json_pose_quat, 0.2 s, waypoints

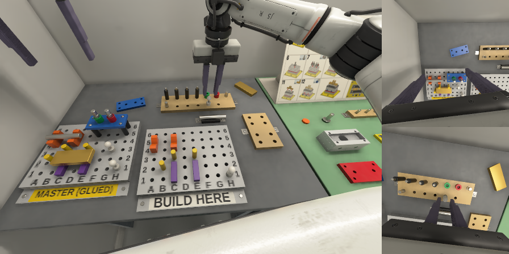R 550 -175 931, 0 0 -100, -14 -99 0, 29. L 570 234 1087, 0 0 -100, 0 -100 0, 128. Base. Head -12 51. Camera 144 -16 1254, 61 -13 -78, -21 -98 0
{"right": {"position": [0.550, -0.175, 0.931], "rotation": [0.001, -0.998, 0.070, -0.001], "gripper": 0.029}, "left": {"position": [0.570, 0.234, 1.087], "rotation": [0.000, -1.000, 0.000, 0.000], "gripper": 0.128}, "base": [0.000, 0.000, 0.000], "head": [-0.210, 0.894]}

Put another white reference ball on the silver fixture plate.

{"right": {"position": [0.550, -0.175, 0.916]}, "left": {"position": [0.571, 0.234, 1.087]}}
